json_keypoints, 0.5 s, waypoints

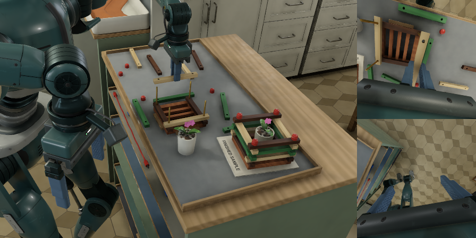R 367 -311 290, 0 0 -100, 0 -100 0, 110. L 335 312 136, 0 1 -100, -64 77 0, 15. Base. Camera 651 -709 781, -22 76 -61, 95 31 5
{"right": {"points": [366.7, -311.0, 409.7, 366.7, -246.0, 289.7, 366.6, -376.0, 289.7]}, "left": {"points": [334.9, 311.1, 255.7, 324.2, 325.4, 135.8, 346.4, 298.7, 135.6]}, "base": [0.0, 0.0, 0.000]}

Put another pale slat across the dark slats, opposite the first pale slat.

{"right": {"points": [366.6, -310.9, 410.3, 366.6, -245.9, 290.3, 366.6, -375.9, 290.3]}, "left": {"points": [334.8, 299.7, 254.2, 328.7, 307.9, 134.2, 341.4, 292.5, 134.2]}, "base": [-0.1, 0.0, 0.000]}
